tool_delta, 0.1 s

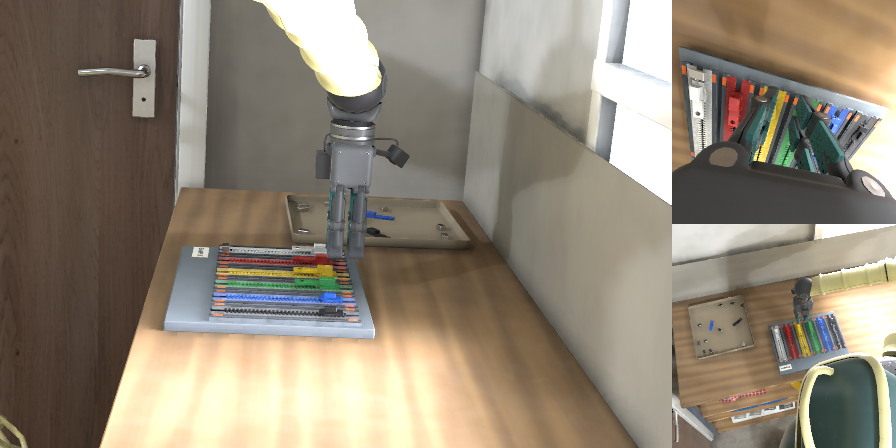R 41 432 1539, 0 100 1, 5 1 -100, 25. Base. Camera 509, 2 26 97, 100 -6 0

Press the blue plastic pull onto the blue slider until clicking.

R512438495500500505500 B500500500
